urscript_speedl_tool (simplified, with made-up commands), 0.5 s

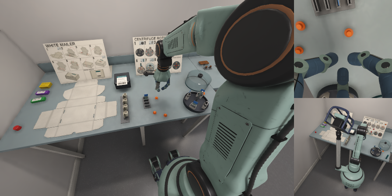R 83 463 428, 1 100 1, 51 -1 86, 17, tips 0 -17 146, 14 8 146, -14 8 147. Base. Head -17 53. Camera 1477, 0 80 60, 100 0 0

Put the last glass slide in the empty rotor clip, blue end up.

speedl(in_tool([0.134, -0.083, 0.027, 0.00, 0.01, -1.25]), a=5)
rq_move(224)
set_thumb([0.000, 0.000, 0.000])
set_index([0.000, 0.000, 0.000])
set_middle([0.000, 0.000, 0.000])
set_base([0.000, 0.000, 0.000])
set_head([0.00, 0.00])
